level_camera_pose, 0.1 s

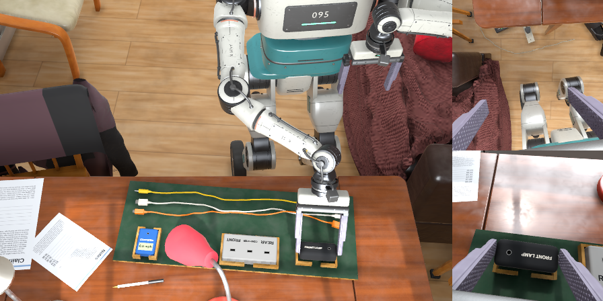R 244 1292 561, -2 81 -59, -100 4 9, 99. L 395 1127 992, 0 100 0, -100 0 -9, 128. Base. Camera 2113, 0 83 56, 100 0 0
R561823390498581441400504509099 L599782498500600500400500491128 B500500500

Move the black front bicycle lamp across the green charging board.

R561823391499581442400505508089
